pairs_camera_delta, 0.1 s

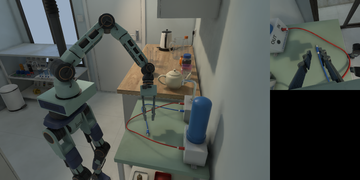R 81 155 974, 2 99 -13, -100 2 4, 30. Camera 716, -4 -86 -50

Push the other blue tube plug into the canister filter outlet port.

position x=-7 y=+10 z=-1 rotation rx=-0.1 ry=+2.9 rz=+1.8
